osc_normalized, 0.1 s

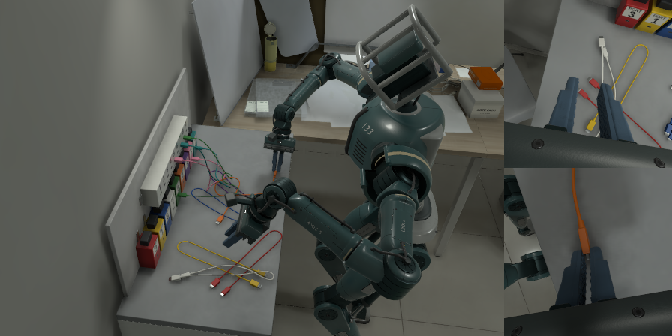R 383 -157 18, 5 42 -91, 99 -12 -1, 7. L 463 410 260, 57 0 -82, 1 -100 0, 22. Base. Camera 318 1189 1175, 9 -75 -65, -99 -13 2

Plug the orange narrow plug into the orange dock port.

[0.012, 0.006, 0.077, 0.007, -0.006, 0.008, 1.00, 0.000, 0.000, 0.000, 0.000, 0.000, 0.000, 0.60, 0.000, 0.000, 0.000]
